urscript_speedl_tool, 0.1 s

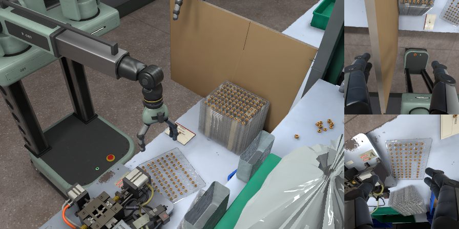R -54 874 744, 6 98 -20, 86 5 51, 100, tips 0 -59 146, 12 58 147, -12 58 147. L 57 609 1173, 0 100 0, -66 0 -75, 126, tips 0 75 145, 12 -74 147, -12 -74 147. Camera 1034, -1 71 71, 100 1 0

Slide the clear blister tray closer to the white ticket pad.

speedl(in_tool([0.021, 0.077, 0.203, 0.00, 0.00, 0.00]), a=5) # right
rq_move(51) # right
set_thumb([0.000, 0.000, 0.000]) # right
set_index([0.000, 0.000, 0.000]) # right
set_middle([0.000, 0.000, 0.000]) # right
speedl(in_tool([0.000, 0.000, 0.000, 0.00, 0.00, 0.00]), a=5) # left
rq_move(0) # left
set_thumb([0.000, 0.000, 0.000]) # left
set_index([0.000, 0.000, 0.000]) # left
set_middle([0.000, 0.000, 0.000]) # left
